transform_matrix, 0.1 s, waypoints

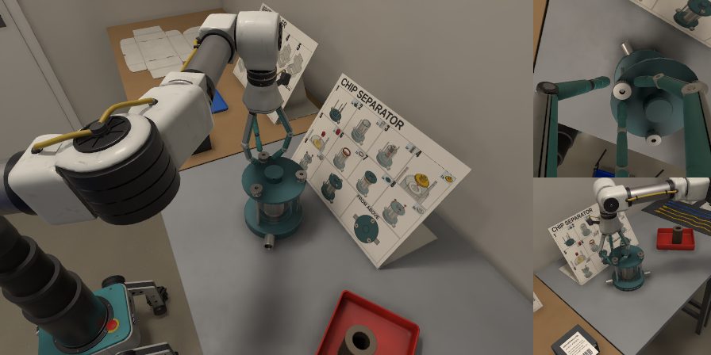R 655 -111 171, 0 0 -100, -5 -100 0, 40, tips 0 -27 200, 23 13 199, -23 13 200. Base. Camera 421 -658 705, 28 64 -72, 91 -41 -1
matrix: 0.999 -0.050 0.000 0.655 -0.050 -0.999 0.003 -0.111 0.000 -0.003 -1.000 0.171; gripper: 0.040; thumb: 0.000 -0.027 0.200; index: 0.023 0.013 0.199; middle: -0.023 0.013 0.200
base: 0.000 0.000 0.000

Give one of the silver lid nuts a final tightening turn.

matrix: 0.999 -0.044 0.002 0.651 -0.044 -0.999 0.001 -0.111 0.002 -0.001 -1.000 0.198; gripper: 0.066; thumb: 0.000 -0.041 0.200; index: 0.035 0.020 0.200; middle: -0.035 0.020 0.200
